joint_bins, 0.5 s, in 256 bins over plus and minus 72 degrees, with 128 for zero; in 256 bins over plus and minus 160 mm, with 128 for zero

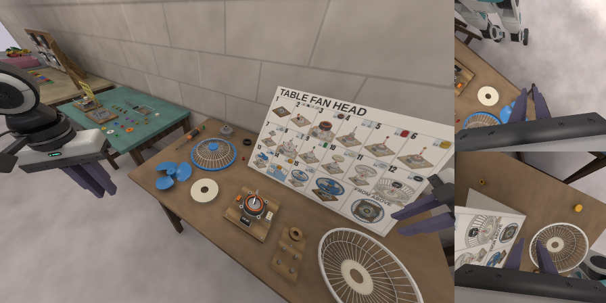R joints 101 105 -102 113 94 -85 -61, 303 -488 141, 6 14 -99, -93 36 0, 32. L joints 121 67 -112 119 104 -90 64, 381 300 229, 0 0 -100, -25 97 0, 17. Torso joints 393. Base. Camera 153 -3 567, 73 -3 -68, -4 -100 0

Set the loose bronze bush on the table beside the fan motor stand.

138 125 112 82 138 140 117 63 127 128 127 128 127 129 128 33 132 128 128 128
